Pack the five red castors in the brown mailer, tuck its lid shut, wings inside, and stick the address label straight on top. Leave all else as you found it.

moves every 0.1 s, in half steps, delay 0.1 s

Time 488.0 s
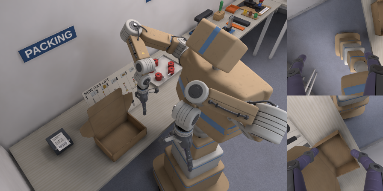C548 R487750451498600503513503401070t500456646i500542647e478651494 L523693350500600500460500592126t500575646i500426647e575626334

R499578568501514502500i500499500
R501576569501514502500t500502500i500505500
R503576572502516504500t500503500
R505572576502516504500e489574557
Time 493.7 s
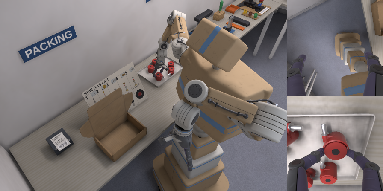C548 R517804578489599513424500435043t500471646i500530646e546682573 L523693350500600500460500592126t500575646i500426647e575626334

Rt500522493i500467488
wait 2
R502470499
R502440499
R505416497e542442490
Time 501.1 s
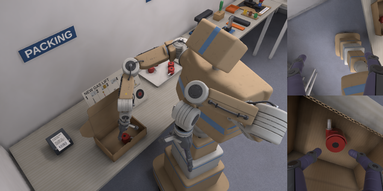C548 R455795439484599507459500409059t500462646i500538646e475695476 L523693350500600500460500592126t500575646i500426647e575626334

R548442559502488495500e482450556
R562474578504484494500
R566492590505482493500
R563500598504482491500
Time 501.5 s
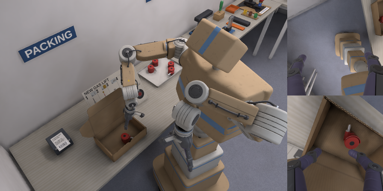C548 R465785452486599507469502405059t500462646i500538646e471684488 L523693350500600500460500592126t500575646i500426647e575626334

R558506601503484492500
R554508601504484494500
R552510602504484494500
R548510599503486492500e518520596
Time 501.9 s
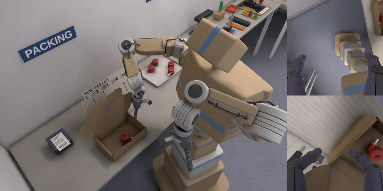C548 R478787474490599507481505402059t500462646i500538646e470685507 L523693350500600500460500592126t500575646i500426647e575626334

R545508601504486494500
R541508603502486495500e541518612
R540510605502486495500e558522623
R537510604502486495500e576520618
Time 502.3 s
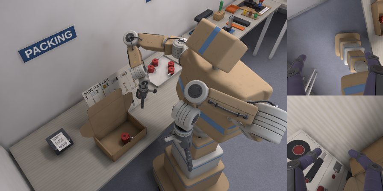C548 R487789496494600507492507401059t500462646i500538646e476689530 L523693350500600500460500592126t500575646i500426647e575626334

R537510607504484494500e588510615
R534508606504484494500
R531506605502484495500
R531504605502484495500
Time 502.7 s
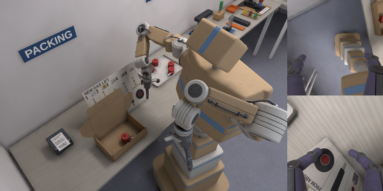C548 R494792520498600508504508400059t500462646i500538646e496691555 L523693350500600500460500592126t500575646i500426647e575626334

R530502608502484495500
R528502607502484495500
R526500608502482495500
R523498607502482495500e586488519
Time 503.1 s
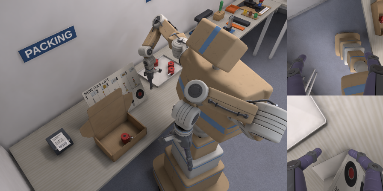C548 R500793544501600508516508402059t500462646i500538646e521687570 L523693350500600500460500592126t500575646i500426647e575626334

R523496607500482496500
R523494607499482494500
R521492608501480493500
R519492607502480495500
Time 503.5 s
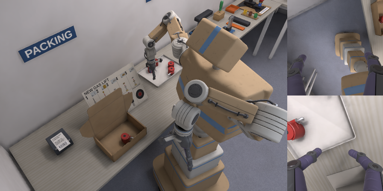C548 R505792568505600508530506405059t500462646i500538646e537684573 L523693350500600500460500592126t500575646i500426647e575626334

R518490610501480493500e507494501
R515488609501480493500
R515490609501480493500
R515492605501480493500
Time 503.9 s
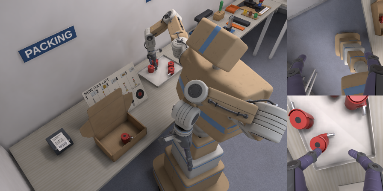C548 R509791592509599508544503410059t500462646i500538646e539682573 L523693350500600500460500592126t500575646i500426647e575626334

R516494606501482493500
R513496601502482495500
R510494582502486495500
R508494559501490497500
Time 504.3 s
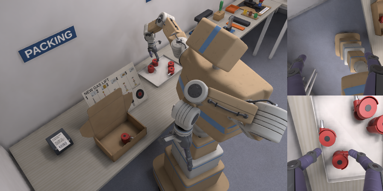C548 R511791614513599509556500417059t500462646i500538646e528684571 L522693350500600500460500592126t500575646i500426647e575626334

R504494529502494499500
hold
hold
hold
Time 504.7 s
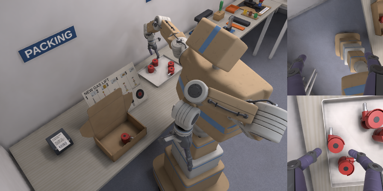C548 R512790620514599510559499419059t500462646i500538646e522687570 L523693350500600500460500592126t500575646i500426647e575626334

hold
hold
hold
R504494495
hold
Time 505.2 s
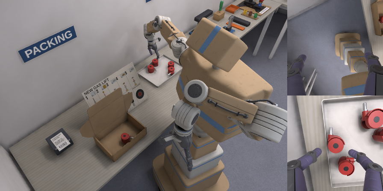C548 R512790620514599510559500419059t500462646i500538646e522687570 L522693350500600500460500592126t500575646i500426647e575626334

R503496496
hold
hold
R500512500t500497500i500503500
R499526503501500502500
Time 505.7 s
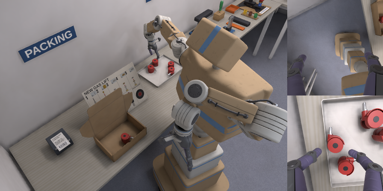C548 R512790620514599510559500419059t500462646i500538646e523687570 L522693350500600500460500592126t500575646i500426647e575626334

R496532502
R501538497
R504540494
R504534491
